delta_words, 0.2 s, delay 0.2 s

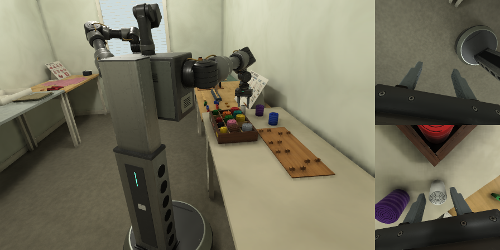R 361 509 1421, 0 100 -1, -88 0 47, 52. L -340 278 1494, 0 100 0, 28 0 -96, 62. Base. Camera 571, -3 41 91, 100 7 0

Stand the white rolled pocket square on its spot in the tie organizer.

R away 1 close 21 L right 0
